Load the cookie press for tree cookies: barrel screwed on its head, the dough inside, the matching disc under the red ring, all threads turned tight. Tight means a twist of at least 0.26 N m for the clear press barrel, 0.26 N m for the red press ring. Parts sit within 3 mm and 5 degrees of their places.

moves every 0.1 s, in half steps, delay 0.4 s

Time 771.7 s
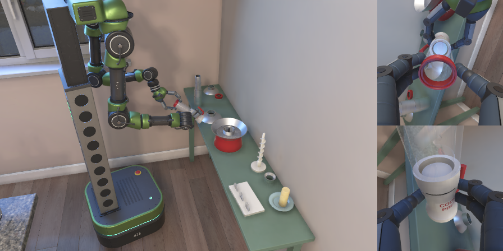C535 R507749623541523588555416497040t500471645i512528646m488527645e412700552 L479731628584552486446577466040t500528645i512471646m488470647e358700657

L499496504613572479500
L500496502611572479500
L500496500611572479500
L498496500611570479500
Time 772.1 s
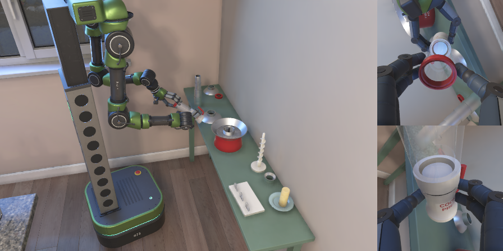C535 R507748623541523588555416497040t500471645i512528646m488527646e412700552 L479731629583553484462575554040t500528645i512471646m488470647e360700660

L498496500611570479500
L500496500611572479500
L498496500611572479500
L498496498609572479500
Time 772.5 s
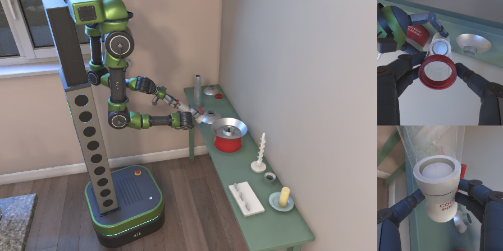C535 R507748623541523588555416497040t500471645i512528646m488527646e412700552 L480731629582555483505522597040t500528645i512471646m488470647e358699663

L498496498600568479500t500474491m500525492
R498498500500500498500 L498496498590560482500
L498498498579554484500
L496498497565544486500
